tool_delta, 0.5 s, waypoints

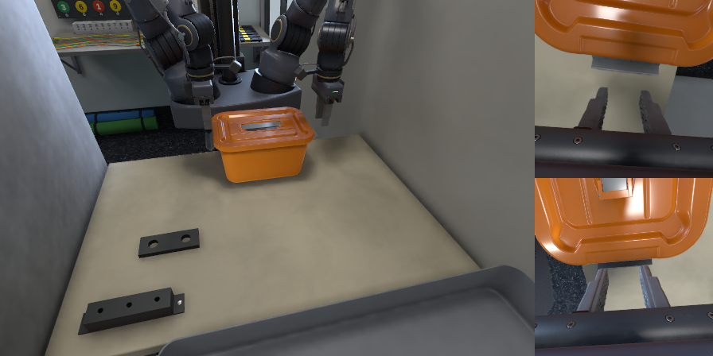R -161 379 699, 1 100 0, 20 0 -98, 38. L 170 405 769, 0 100 1, -24 -1 97, 38. Base. Camera 557, 1 64 77, 100 -1 0

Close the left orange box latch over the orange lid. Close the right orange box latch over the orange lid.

R465501588500499500500 L504499563500500503500 B500500500
